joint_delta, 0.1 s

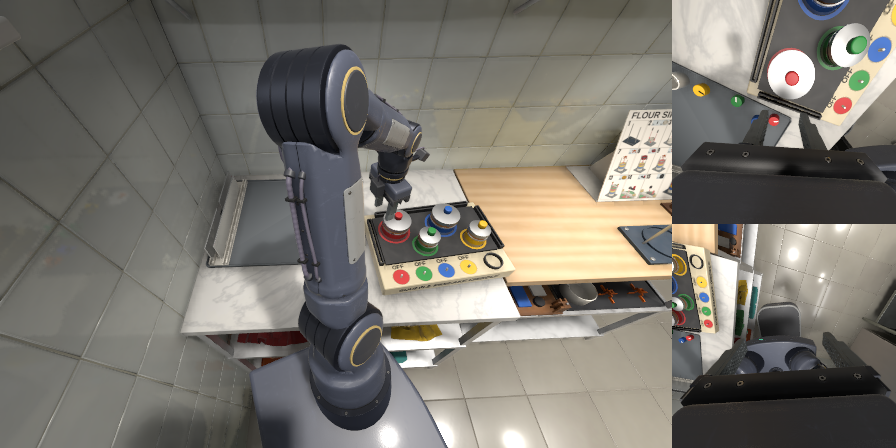R joints -33 16 10 68 -18 109 39, 369 -79 463, 0 0 -100, 0 -100 0, 110. L joints 21 3 -20 110 -17 55 -29, 296 462 173, 0 0 -100, 5 -100 0, 44. Torso joints 530. Base. Head 68 52. Camera 0 71 717, 23 57 -79, 93 -38 0

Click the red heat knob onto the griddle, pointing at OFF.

R500500500500500500500500 L549477467560505443266500 B500500500 E499500
